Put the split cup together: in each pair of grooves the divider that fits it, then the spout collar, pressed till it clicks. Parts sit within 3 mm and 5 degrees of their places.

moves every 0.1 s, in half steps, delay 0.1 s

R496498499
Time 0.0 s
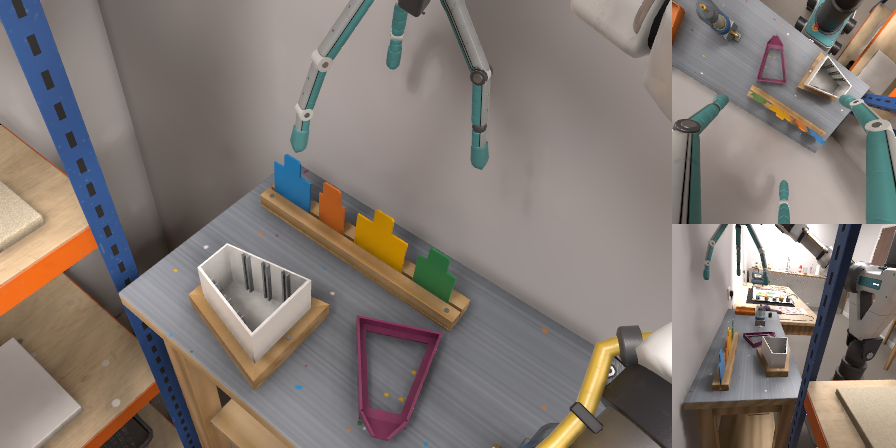C550 R522593363500600500419500558175t500404700i583548700m417548700e552534277

R498502499500504500500t500506500i495497500m505497500
R501508498500512500500t500512500i490494500m510494500
R508518496500524500500t500512500i490494500m510494500
R513528493500538500500t500511500i491495500m509495500
R519540492500552500500t500511500i490495500m510495500
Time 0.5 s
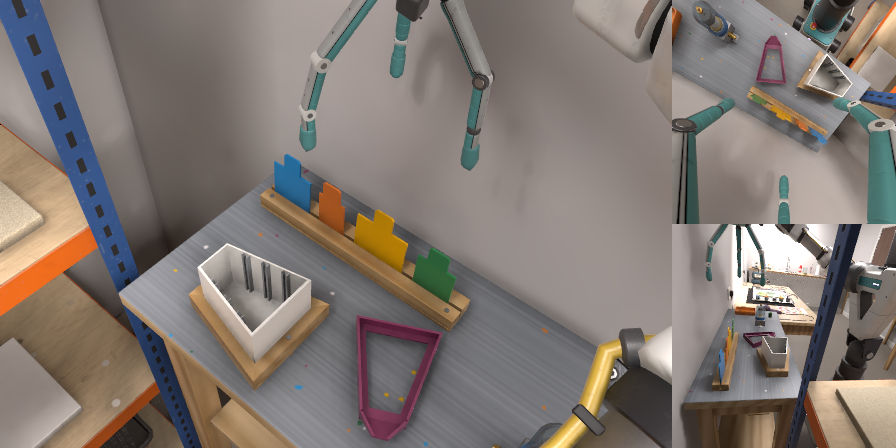C550 R523594362500600500422500562156t500416700i573542700m427542700e553535277

R523550490500564500500t500511500i491495500m509495500e516508482
R529556489500572500500t500511500i491495500m509495500e516506480
R530558488500576500500t500511500i491494500m509494500
R530560488500576500500t500511500i491494500m509494500
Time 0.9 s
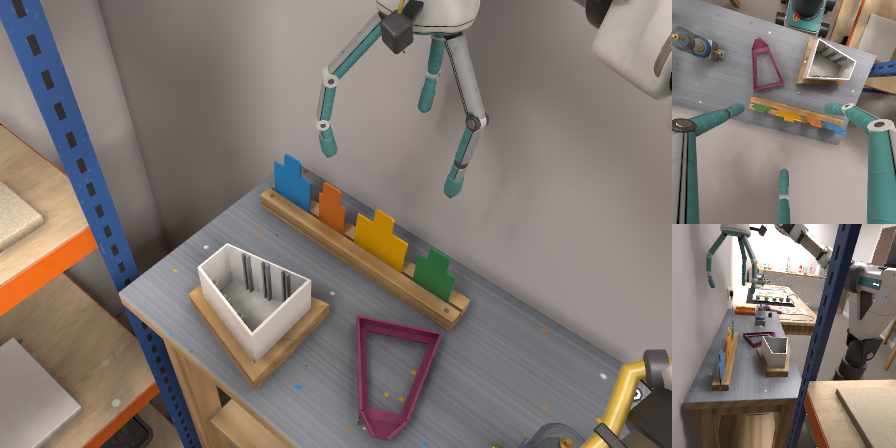C550 R527602361500600500446500584129t500430700i562536700m438536700e555536274

R530562488500576500500t500511500i490494500m510494500
R529562489500576500500t500511500i490495500m510495500e515510484
R529562489500578500500t500511500i490495500m510495500
R529562489500578500500t500512500i490494500m510494500
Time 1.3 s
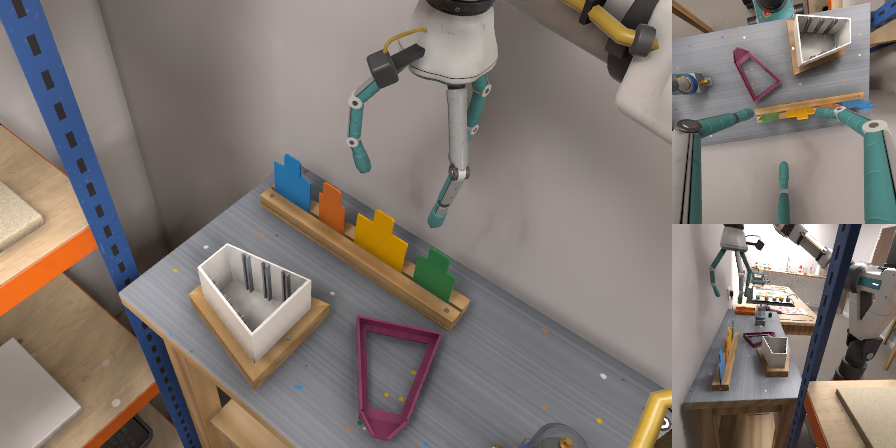C550 R532612359500600500485500599099t500445700i549528700m451528700e558537271

R530562488500578500500t500512500i490494500m510494500
R530562488498574499500t500512500i490494500m510494500e513514490
R527560488498570499500t500512500i489494500m511494500e510510490
R523554490501562498500t500513500i489494500m511494500e508508493
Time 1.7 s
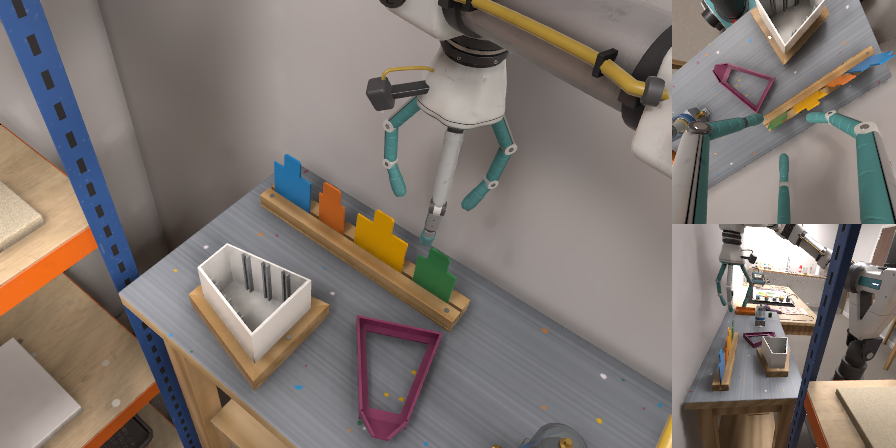C550 R537622358499600500528500596069t500461700i536521700m464521700e560539269

R519548492501554498500t500513500i489494500m511494500
R515538494501542498500t500513500i489493500m511494500
R511530496500530500500t500506500i489493500m511493500
R505520497500518500500t500505500i495497500m505497500
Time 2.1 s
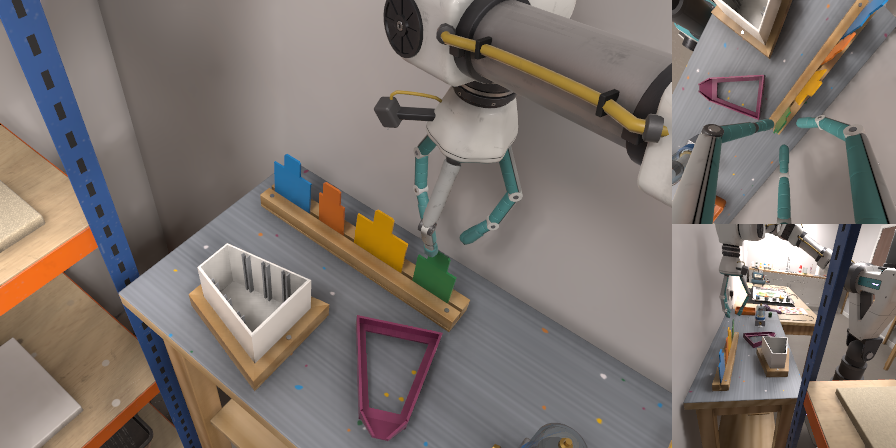C550 R541630356500600500554500584040t500476700i524514700m476514700e561540268

R501510498500510500500t500502499
Rt500510497i491495496m509495496
Rt500501500i497499500m503498500
Rt500505499i492496498m508496498
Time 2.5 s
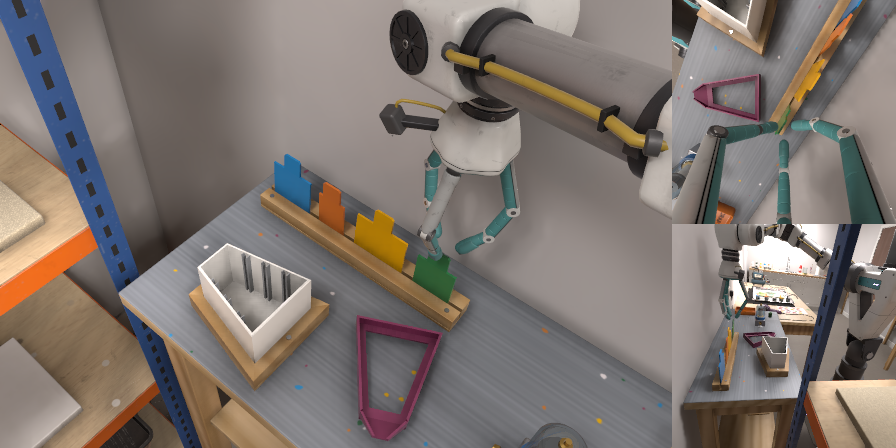C550 R542634356500600500563500578024t500483699i517510700m483510700e561541268

Rt500496502i503502502m497502502
Rt500497501i503501501
hold
R496496499
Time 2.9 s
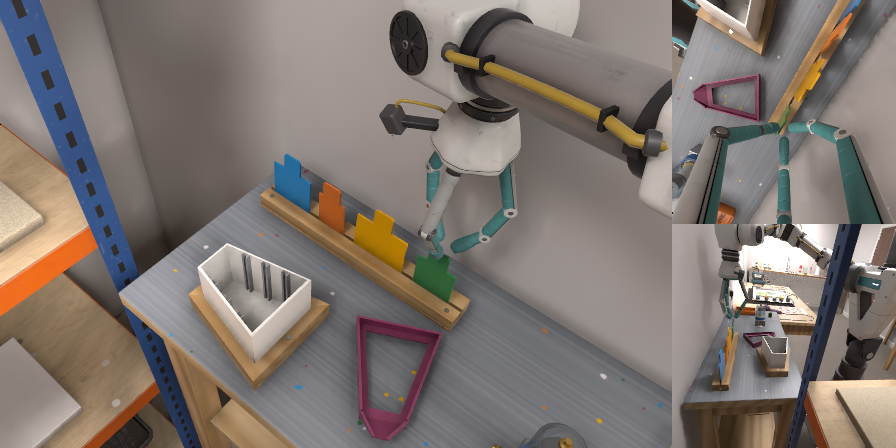C550 R542634356500600500563500577017t500485700i513508699m487508699e561541268

R494494498
hold
hold
hold
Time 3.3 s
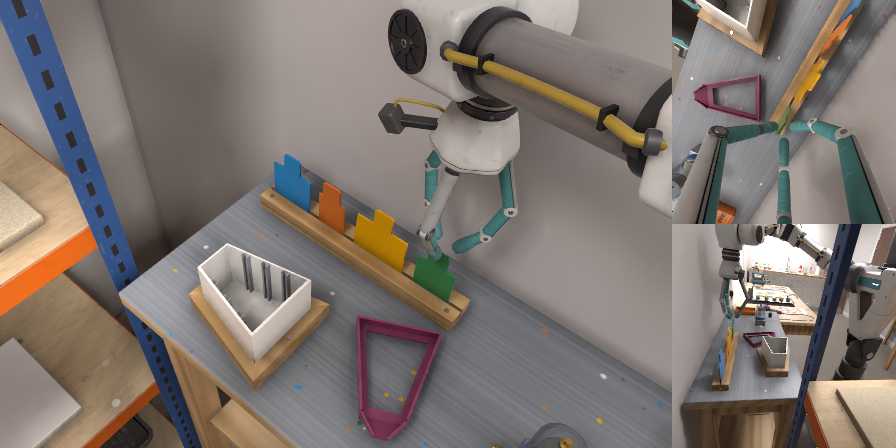C550 R542633356500600500563500577020t500484700i514508700m486508700e561541268

R497500500
R499510502
R499520502t500503500i497499500m503498500
R499528502t500505500i496498500m505497500
R499530502t500505500i496498500
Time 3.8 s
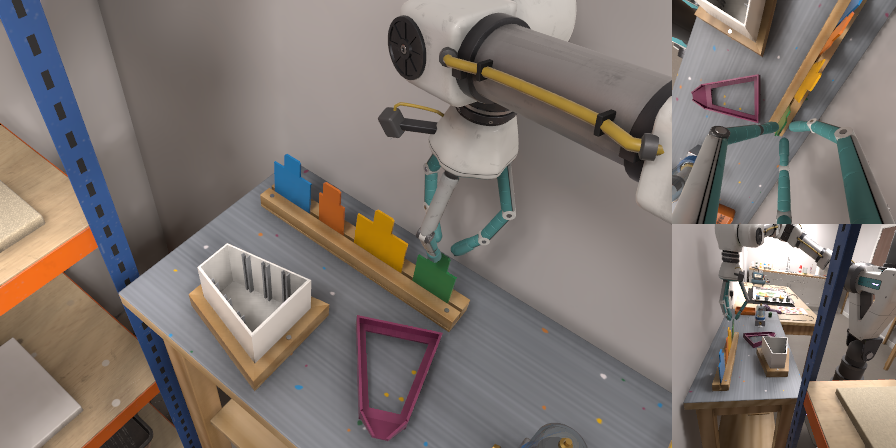C550 R542635356500600500563500577019t500484700i514508700m486508700e561541268

R497524500t500505500i496497500m505497500
R497518500t500505500i496497500m505497500
Rt500505500i496497500m505497500
Rt500501500i499500500m505497500
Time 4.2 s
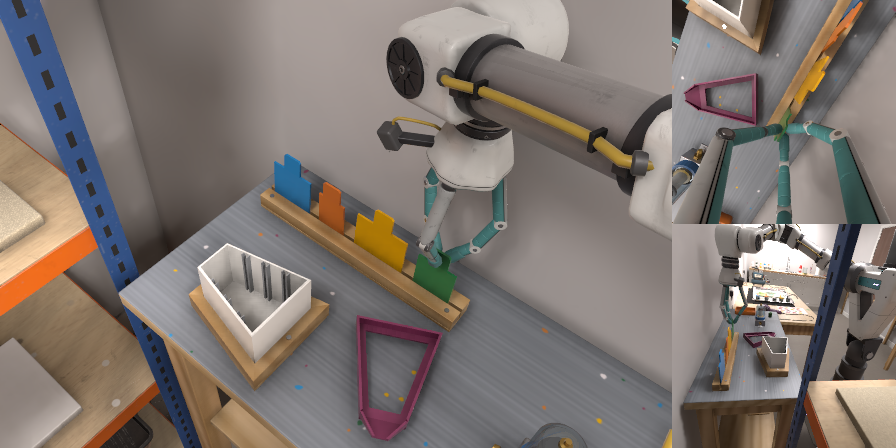C550 R542639356500600500563500577005t500491700i508505700m493505700e562543269

Rt500510496i490494495m510493495
Rt500519491i479487489m520486488
Rt500526488i471482484m528482483
Rt500524489m527481484
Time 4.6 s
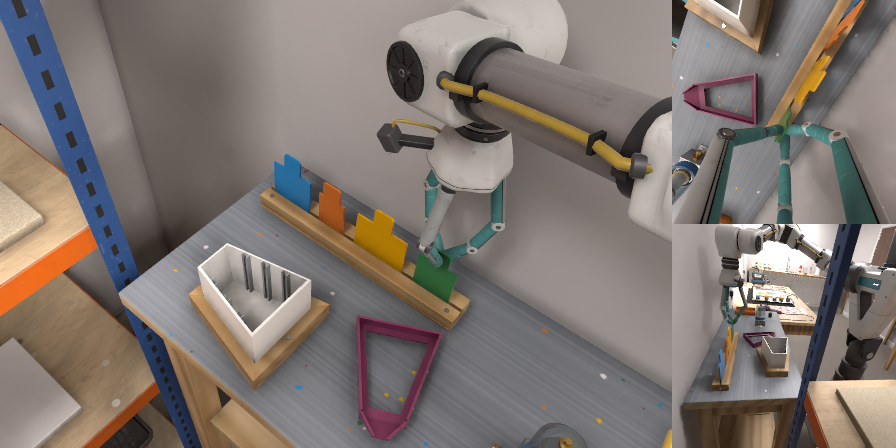C550 R542640356500600500563500577000t500493699i505504699m497504699e562544270

hold
hold
R498482499
R496464499e495484493
R496436499500498500500e490472490
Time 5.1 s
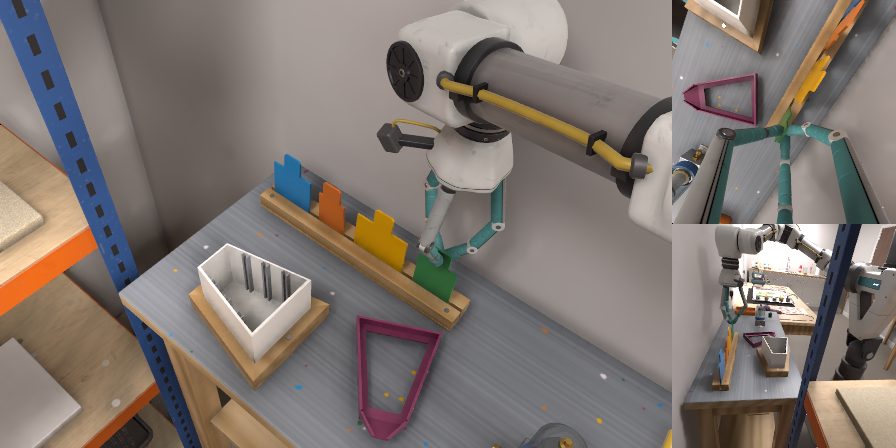C550 R542640356500600500563500577000t500494699i505504698m497504699e562544269

R488416499500494500500
R463410499500476500500m526480484
R432416495500454500500
R399430492500432500500
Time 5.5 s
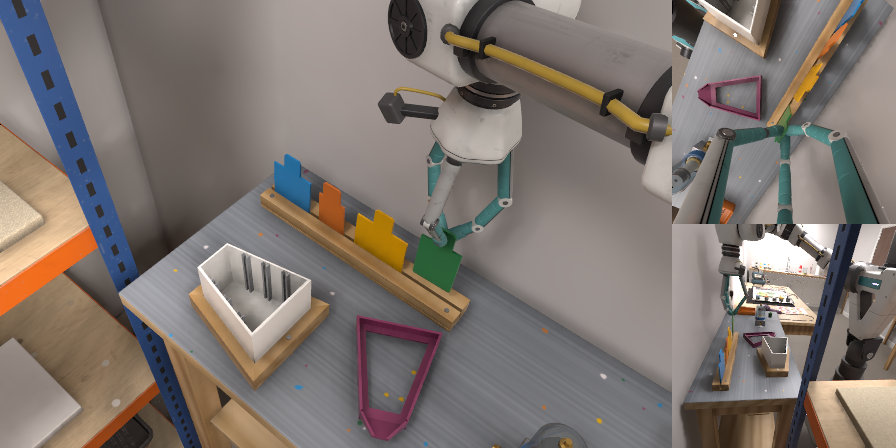C550 R541628356500600500560500580000t500494699i504504698m497504699e560539268

R379446492500416500500e477480520
R367460492498408499500
R364470492500404500500
R362478491500404500500
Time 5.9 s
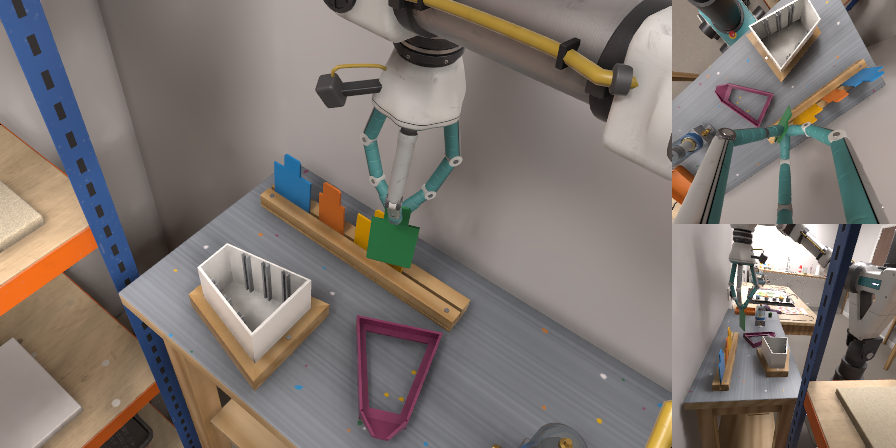C550 R524619355500600500523500597000t500494699i504504698m497504699e557535270

R362484491500402500500i473483485m525479484e471500546
R362490491500402500500e466500552
R362494491500404500500e464504556
R372498491499412502500e465508554
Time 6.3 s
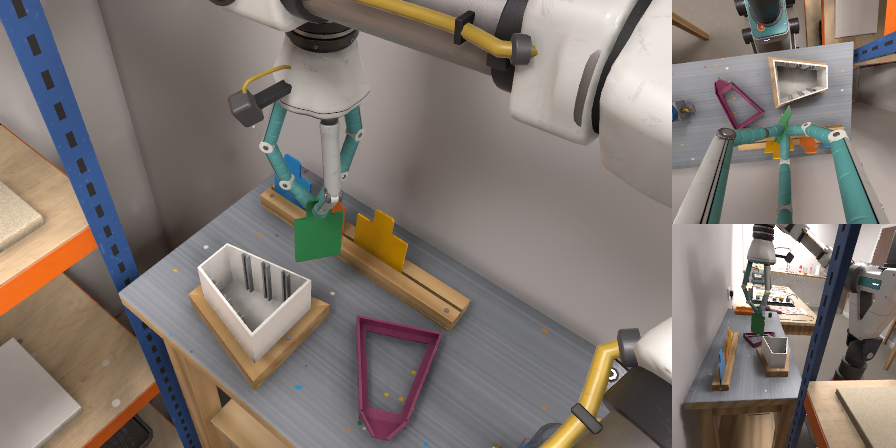C550 R502616354501600500469500595000t500494699i504504698m497504699e551534278

R387502492499422502500
R412506495499438502500
R435508495500456500500
R462506496500474500500
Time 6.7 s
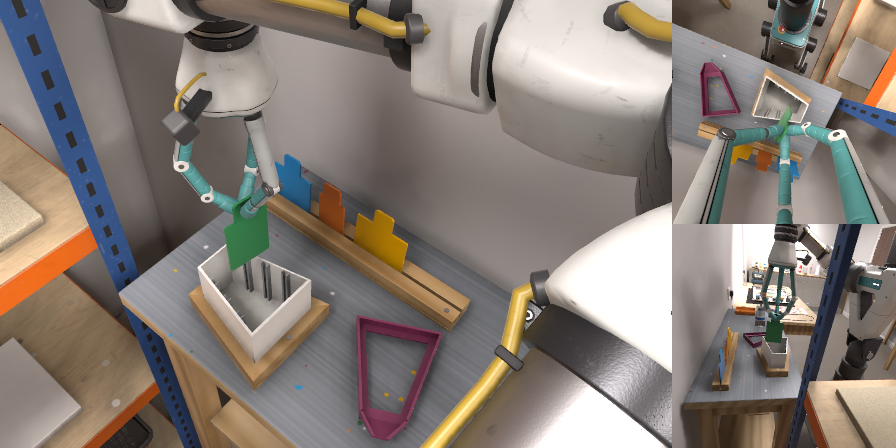C550 R484616353500600500430500572000t500494699i504504698m497504699e545535286

hold
hold
Rm525478484
hold
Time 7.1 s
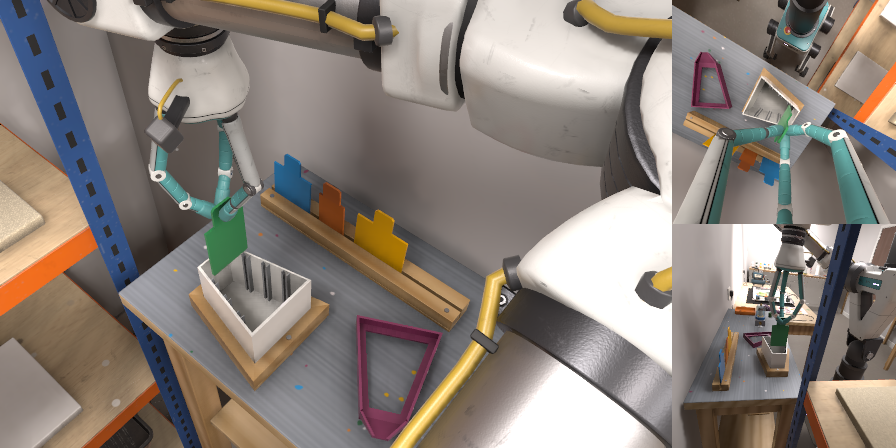C550 R479617353500600500423500563000t500494699i504504698m497504699e544536289

hold
R496502499
R494506498
R494514498
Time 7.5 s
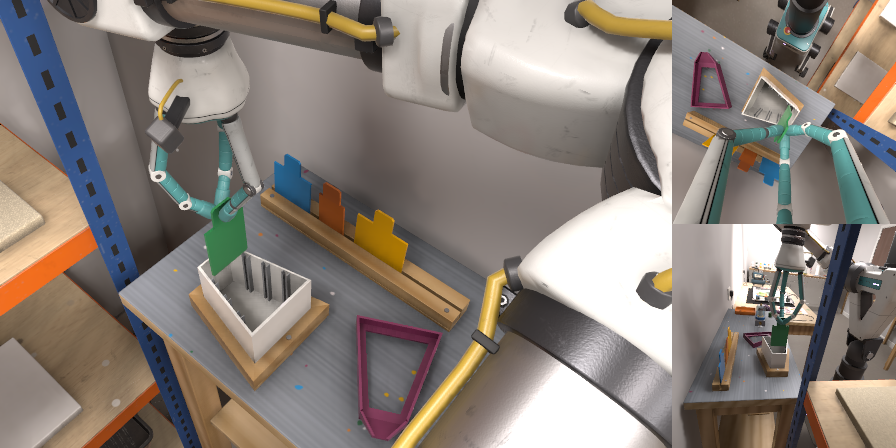C550 R479617352500600500423500563000t500494699i504504698m497503699e544536289

R496522499
R496536499
R497548500e508518506
R496562499t501523490m525477483
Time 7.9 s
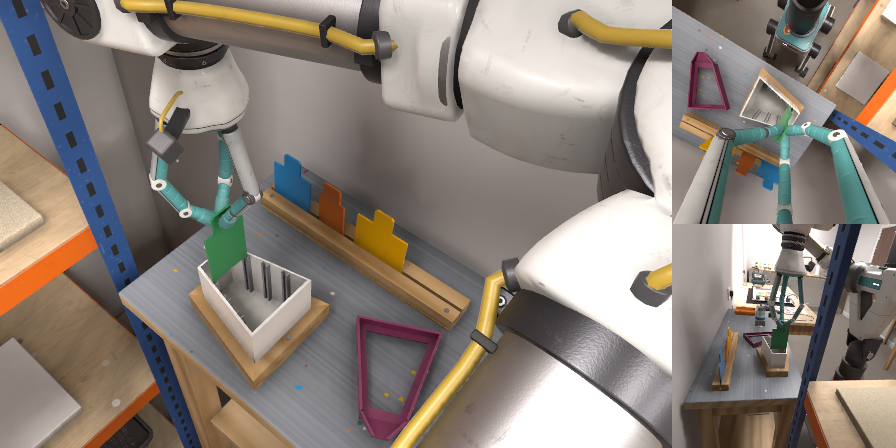C550 R479621352500600500423500563000t500494699i504504698m497503699e544537290

R498570499
R498572499
R498566499
R497550498502500501500
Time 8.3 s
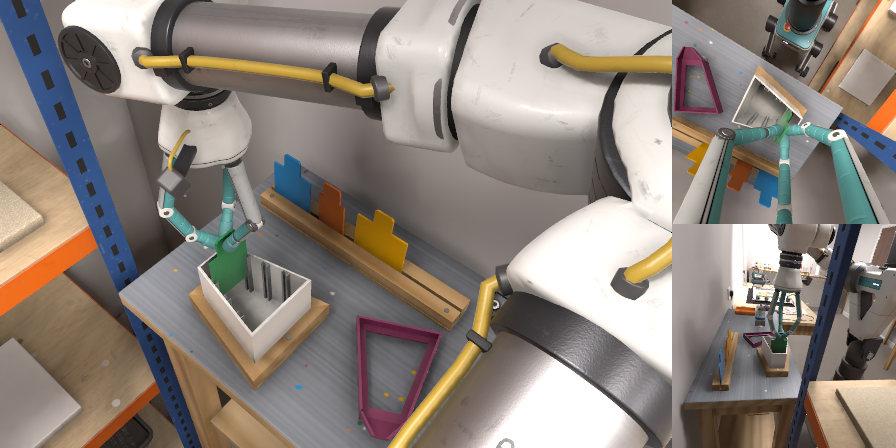C550 R479632352500600500423500563000t500493699i504503698m497503699e545542292

R496534499
R497518500
hold
hold
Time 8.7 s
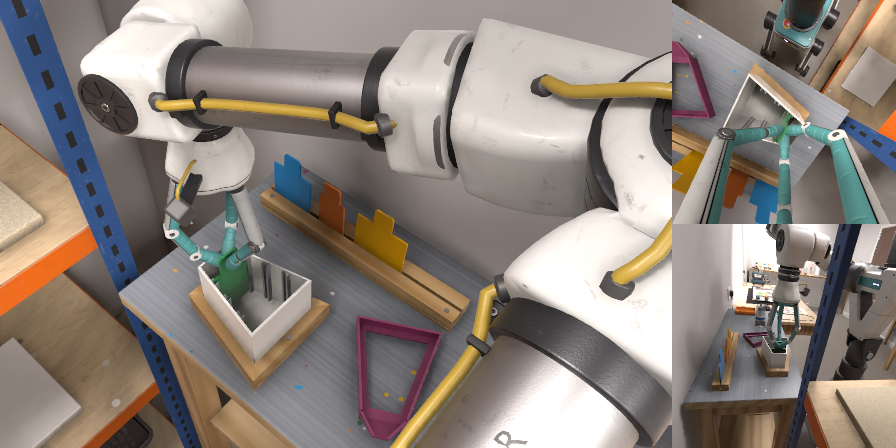C550 R479639352500600500423500563000t500493699i504503698m496503699e546545293

hold
Rt500512496i486491494m513488493
R497498500t500500501i500500501m500500501
Rt500499500i501500500m499500500
Rt500499499i501501499m499501499
Rt500499499i501501499m499500499
Rt500498500i502501500m498501500
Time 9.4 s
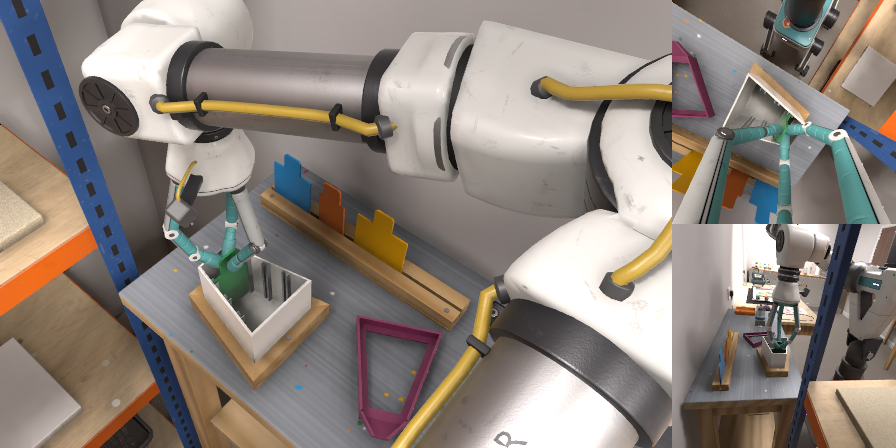C550 R479639352500600500423500563003t500490699i506504699m495504699e546546293

Rt500493500i506503500m492504500
Rt500493500i506503501m491504500
Rt500497500i505502501m494502500
R497494498i503501501
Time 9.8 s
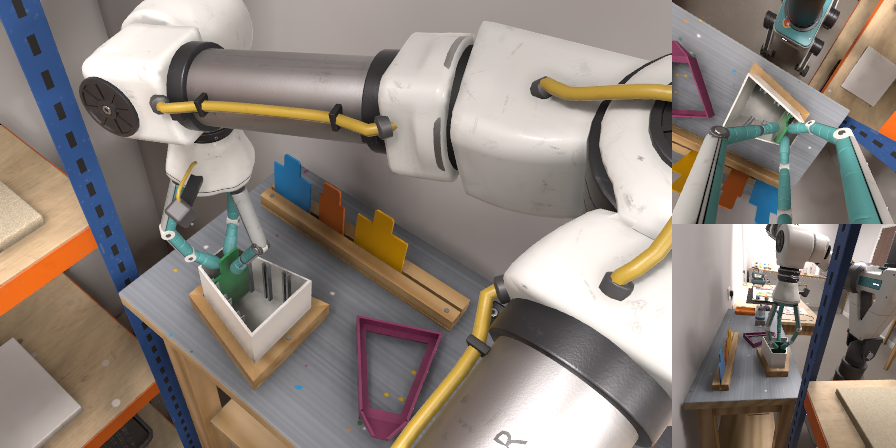C550 R479639352500600500423500563016t500484699i511507699m488508699e546546293

R497482498
R497466500500502500500e496482492
R501446508500510500500t500499500e492474491
R507432521500522500500e487466490
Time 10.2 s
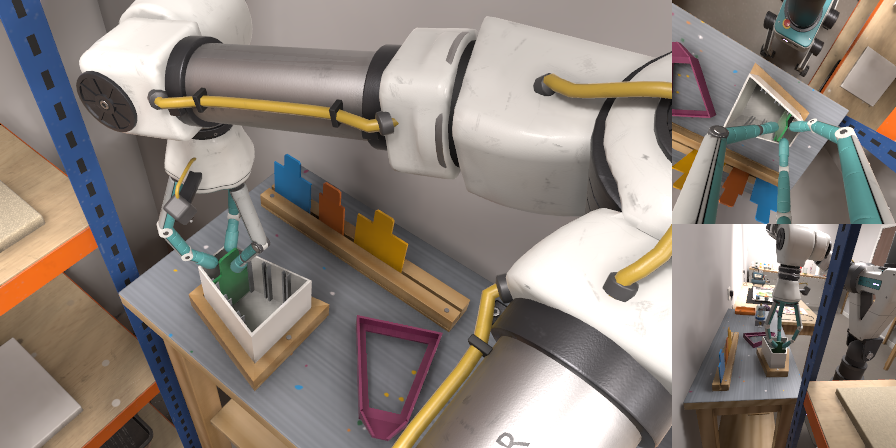C550 R479637352500600500423500564019t500484699i514508699m486508699e546544293

R515436545500548500500e480470500
R525450568498572499500e471476511
R532472586498592499500e464486523
R536488597500602500500e461492530
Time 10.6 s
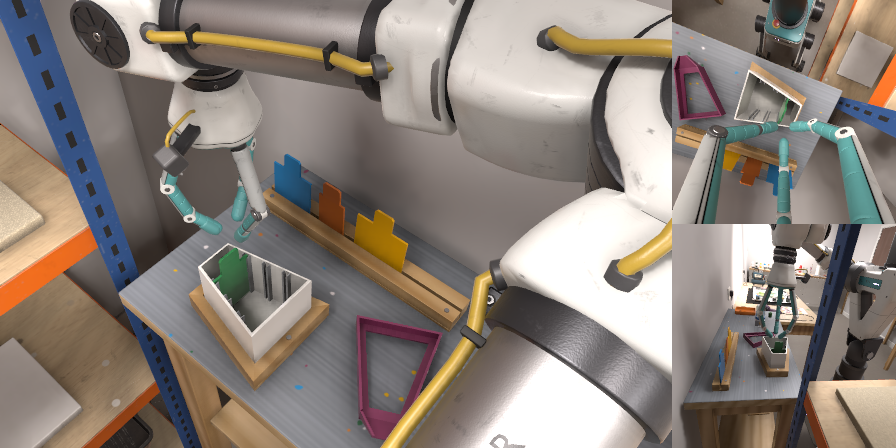C550 R481627358500600500438500579020t500483699i514508699m486508699e543539292

R537500598501606498500e459500536
R537508598501606498500e456506539
R539516599501606498500e453512544
R539522599501606498500e450520547
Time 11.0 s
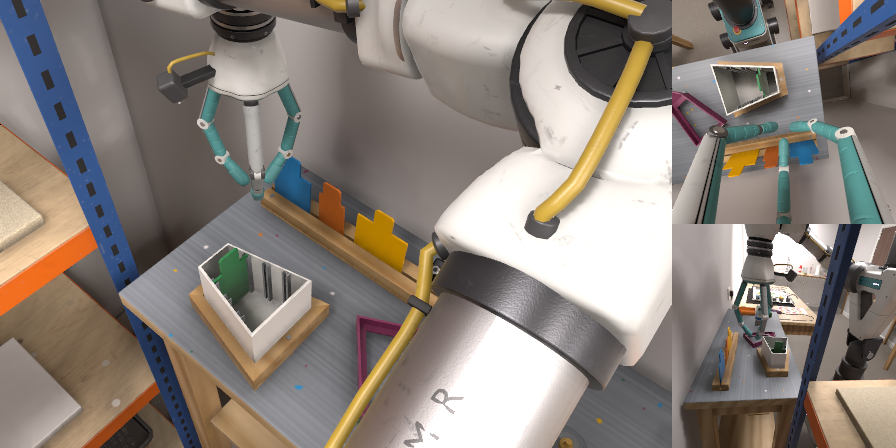C550 R487626374500600499491501600020t500483699i514508699m486508699e536538298

R535524591501598498500e453526547
R531526580501586498500e454526543
R523524561503568500500e466524534
R515522542503548500500
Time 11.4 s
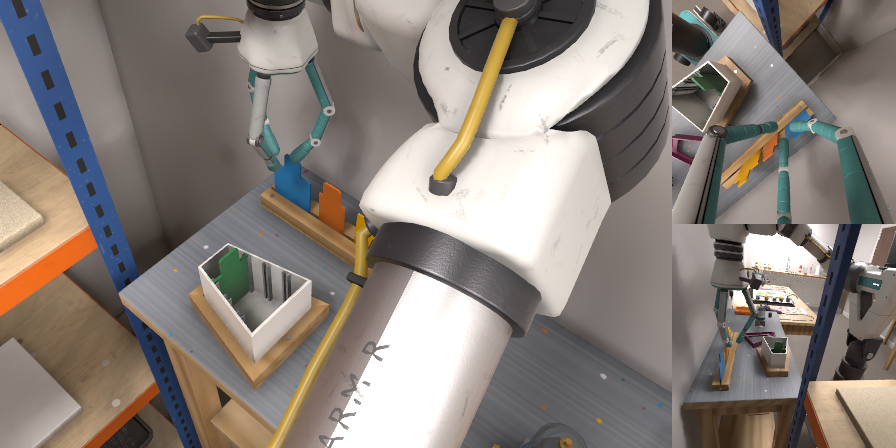C550 R494630389500600499545501589020t500483699i514508699m486508699e528542305

R509514525503528500500
hold
hold
R497498500
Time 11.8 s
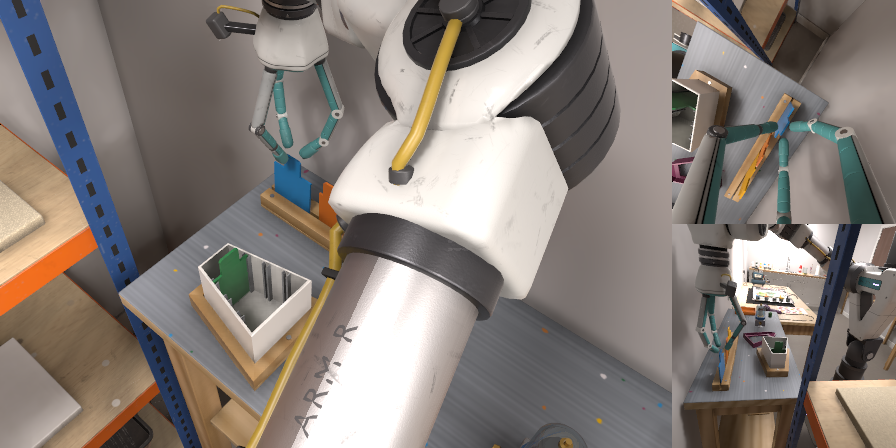C550 R496634394500600500563500578020t500483699i514508699m486508699e525544308

hold
hold
R499508502
R499520502t500502500i498498500m502499500
R499530502t500504500i496497500m503498500
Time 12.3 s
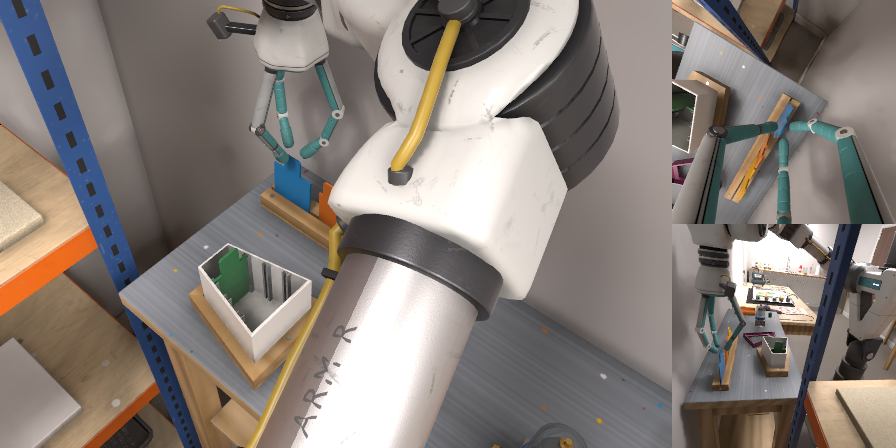C550 R496634395500600500563500578020t500483699i514508699m486508699e525544308

R497530500m503498500
R495524496t500504500i496498500m503498500
R495516496t500504500i496498500m503498500
R495508496t500504500i496498500m503498500
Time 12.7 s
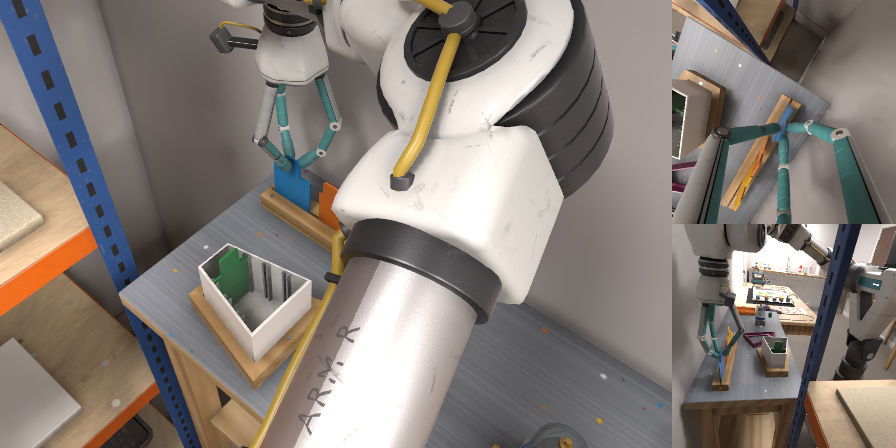C550 R496639395500600500563500578009t500488699i509505699m490505699e526546309

Rt500504500i496498500m503498500
Rt500499500i496497500m504498500
Rt500503499i495497498m504498499
Rt500513495i485490492m514492493
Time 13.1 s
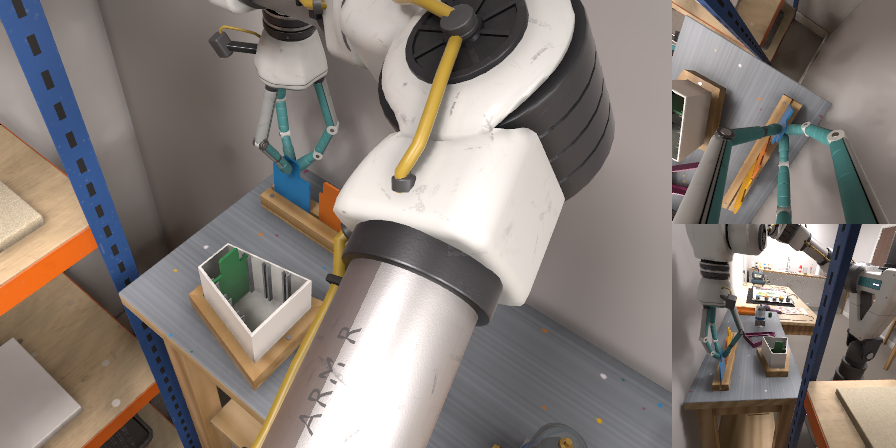C550 R496640395500600500563500578003t500490699i505504700m493504699e526547309

Rt500522491i475485486m524486487
Rt500524489i472483483m528484484
Rt500523490m527484485
hold
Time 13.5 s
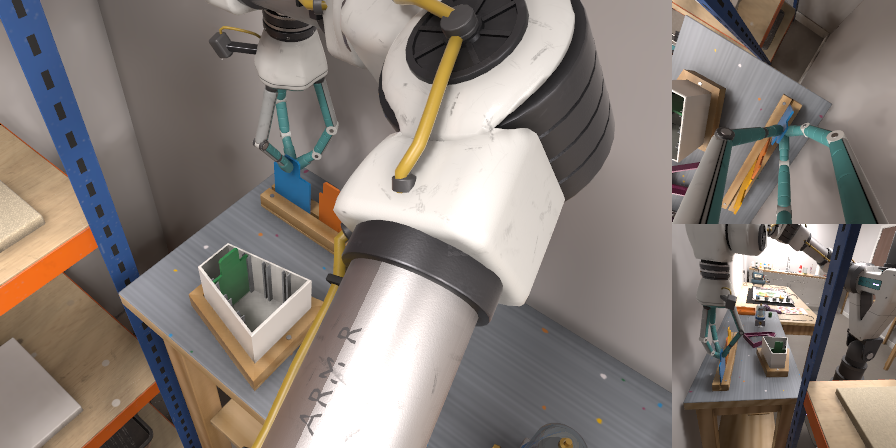C550 R496640395500600500563500578000t500493698i503503698m495503698e526547309

R498484499
R498466499
R497436498e491474493
R496412492498494499500
R489398471498474499500
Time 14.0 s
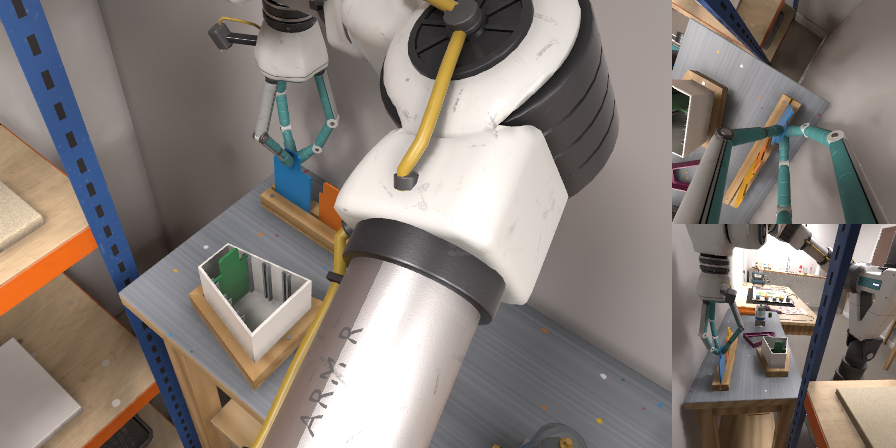C550 R496636395500600500563500578000t500493698i503503698m495503698e526545308

R484396446498450499500
R479406423500428500500e539452447
R476418407500412500500e547456440
R472434399500404500500e553468440
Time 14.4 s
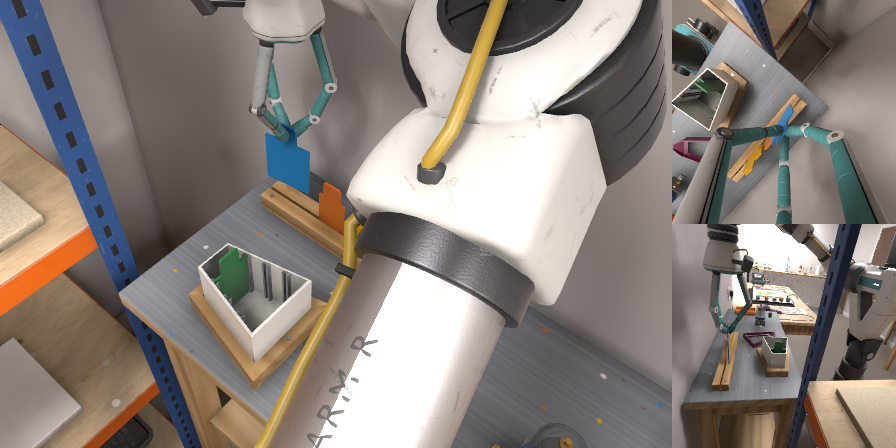C550 R494620388500600500545500589000t500493698i503503698m495503698e528537302

R469448397500400500500e553478442
R470460395498400499500
R470468395498398499500
R470482395497398500500
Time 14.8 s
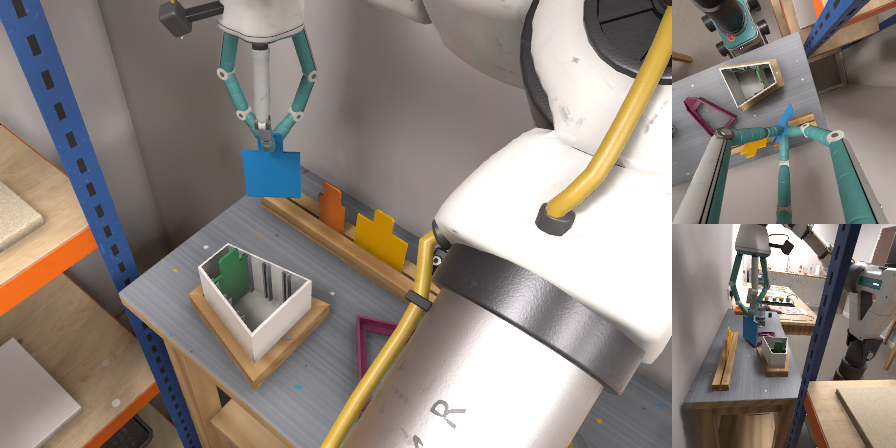C550 R491611374500600501499499600000t500493698i503503698m495503698e537532292

R472496397497400500500e553516458
R475518406497410500500e547520466
R478534421500424500500
R482544445500446500500
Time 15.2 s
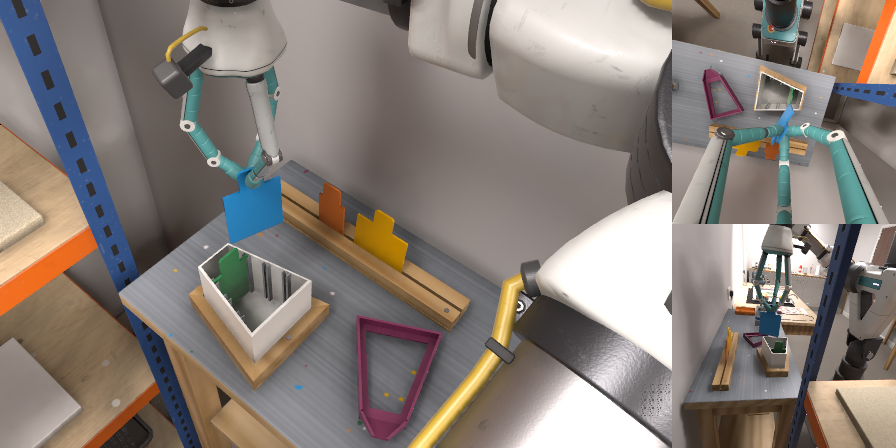C550 R486610355500600501441500581000t500493698i503503698m495503698e545533285

R489544469500468500500
R494532485497484500500
hold
hold
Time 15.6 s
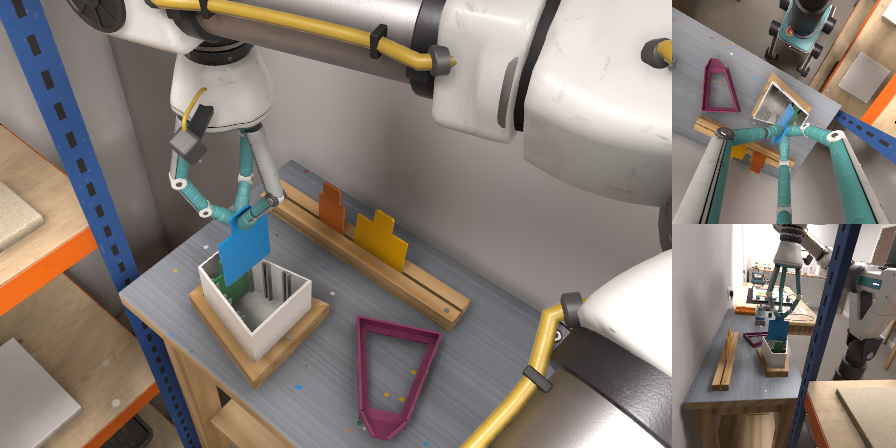C550 R485616348500600501423500564000t500493698i503503698m495503698e549537284

R496500499
hold
hold
R496502499502498501500
R496506499500494503500
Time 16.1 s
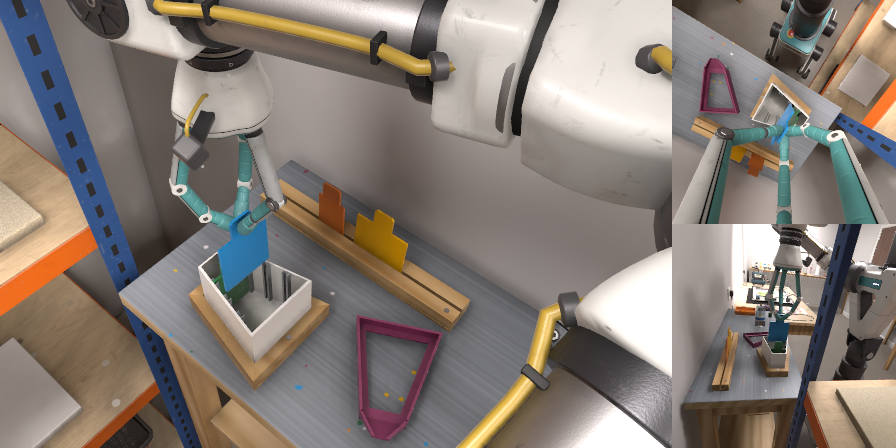C550 R484617348500600500423500563000t500493698i503503698m495503698e549538284

R496514499
R496524499
R496536499
R497548498e508520506
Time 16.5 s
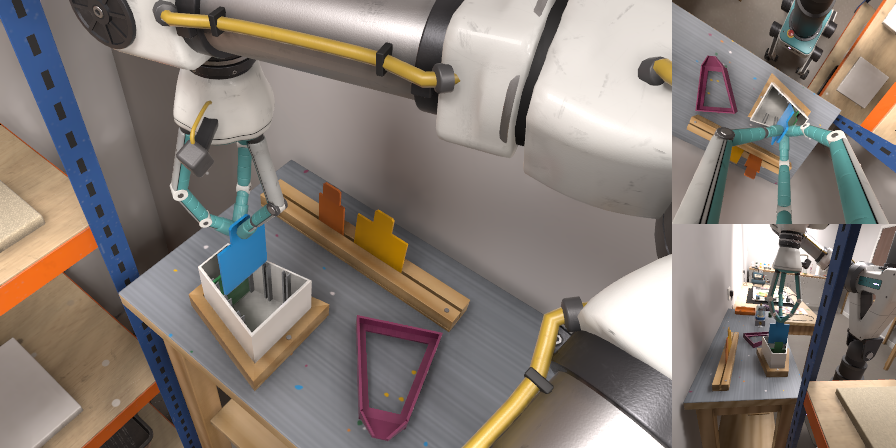C550 R484619348498600500421499562000t500493698i503503698m495503698e550540284

R498562499e507526511
R498572499e510530510
R497572500
R497566500
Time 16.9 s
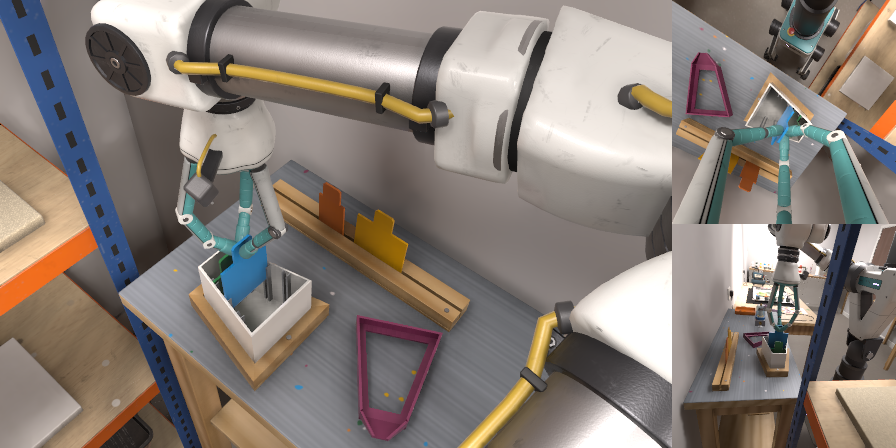C550 R484627348498600500421499561000t500493698i503503698m495503698e551543286

R496550499
R496534499
hold
R498508499
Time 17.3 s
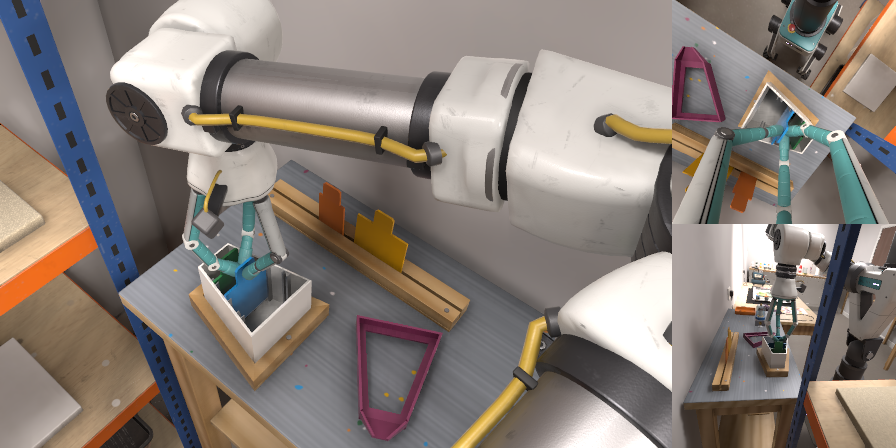C550 R484638348498600500421499561000t500493698i503503698m495503698e552548288

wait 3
Rt500511496i486491493m514492494
R497498500t500499500i500500501m500500501
Ri501500500m499500500
Rt500499500i501500500m499500500
Rt500499500i501501499m499501499
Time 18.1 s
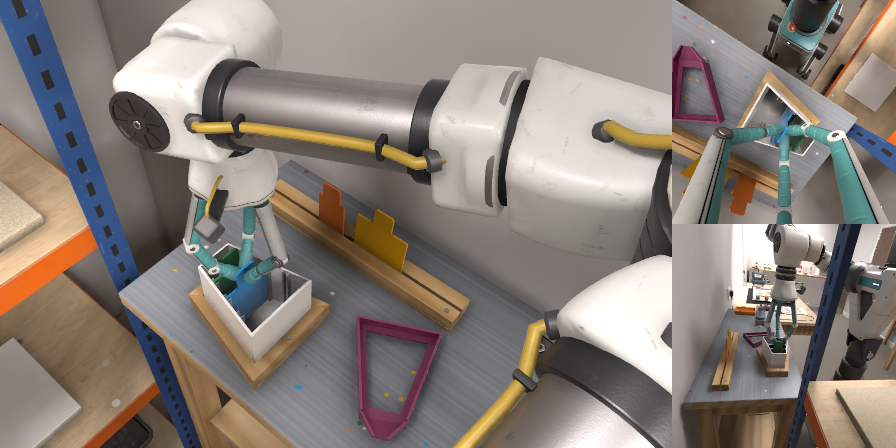C550 R484639348498600500421499561003t500491698i504504699m494504699e552548288

Rt500498499i502501499m498501499
Rt500493500i509504500m495503500
Rt500493501m494503501
R496494499t500497501i506502501
R496484499t500500501m497501501
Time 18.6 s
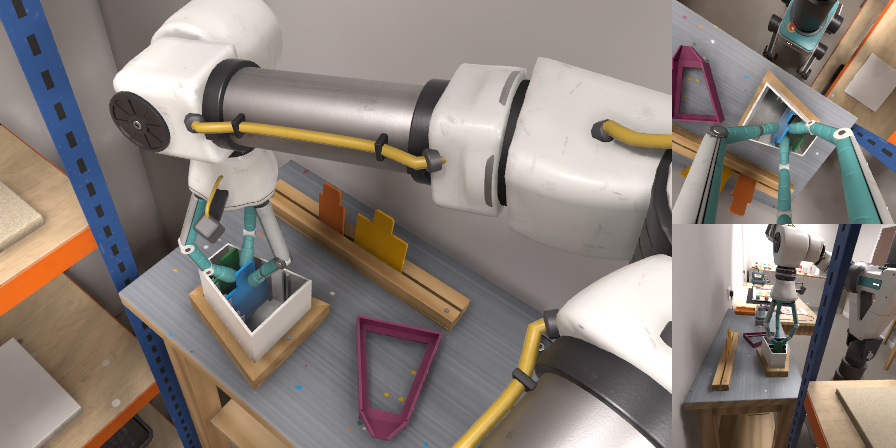C550 R484639348498600500421499561016t500484698i512508699m489507698e552548288

R498470499
R500450500500502500500
R505438504500508500500
R521440512500528500500e500468477
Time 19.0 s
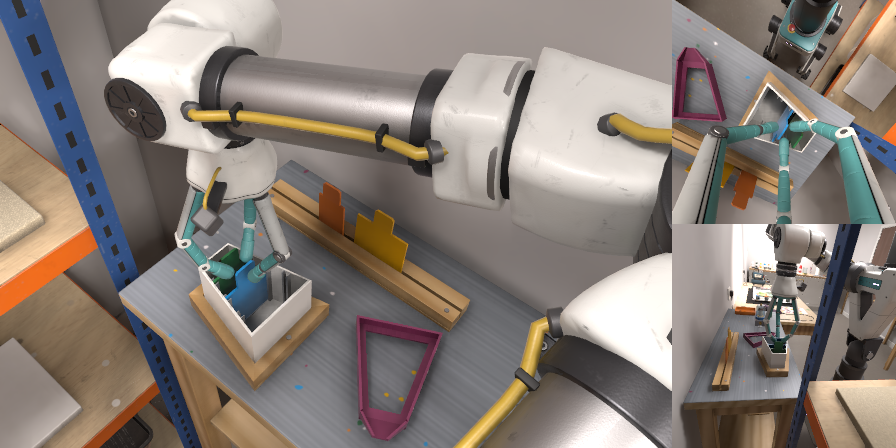C550 R484635348498600500421499561019t500484699i514508699m486508699e552547287

R543452523500550500500
R562470534500572497500
R576484542500586497500
R584496546500594497500e506490482
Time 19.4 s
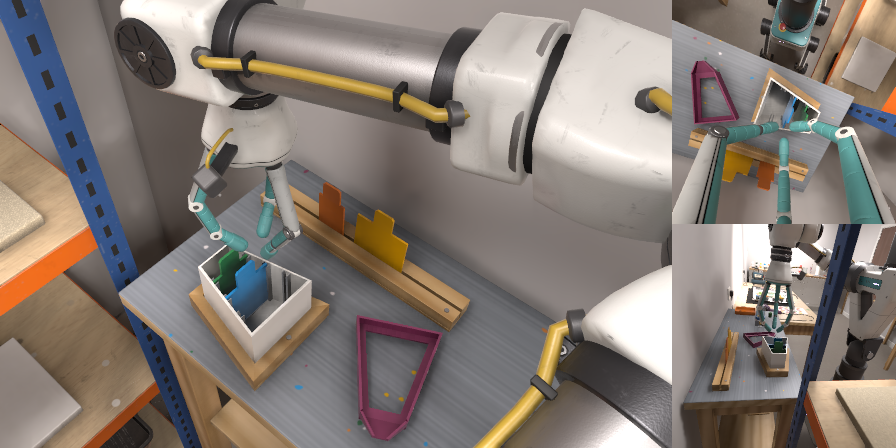C550 R490627351498600500437499577019t500484699i514508699m486508699e552542284

R585502547500598500500e507494485
R588506546501598498500e505496491
R588510546501600498500e502500497
R588516546500598497500e502504501
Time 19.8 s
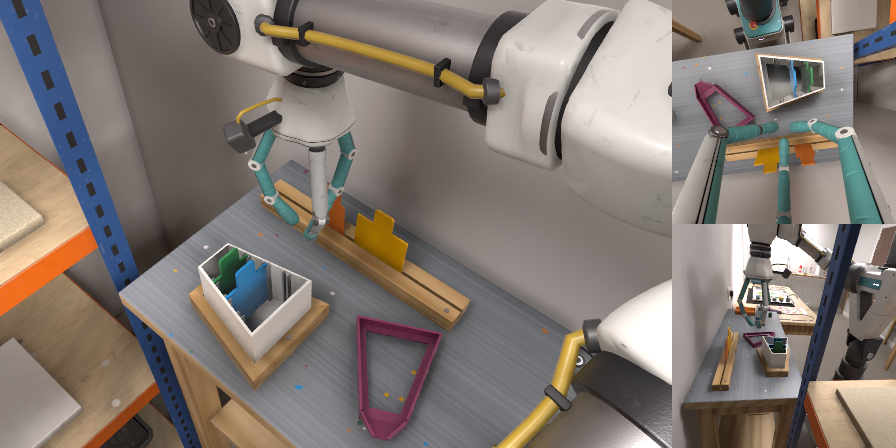C550 R504627359499600500485499599019t500484699i514508699m486508699e553541282

R585518547498596499500e499508507
R576520542498588499500e497508510
R566520536501578498500e496506512
R550518527501560498500
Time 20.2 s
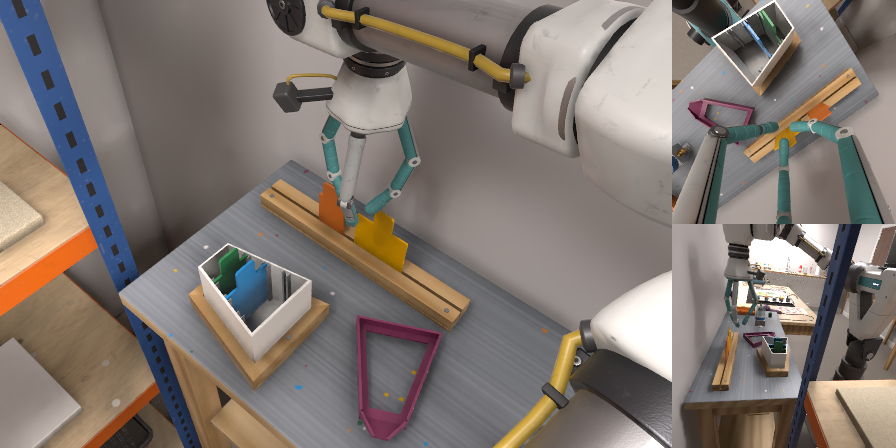C550 R518630366499600500537501593019t500484699i514508699m486508699e553541283

R536516518501542498500
R520510510501524498500
hold
R500500503
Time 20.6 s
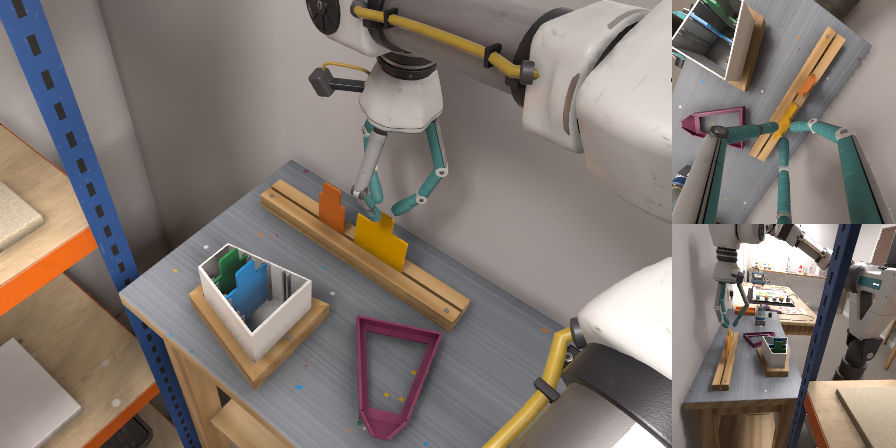C550 R526633370500600500562500579019t500484699i514508699m486508699e553542284

hold
hold
R499510502
R499520502t500502500i498499500m502499500
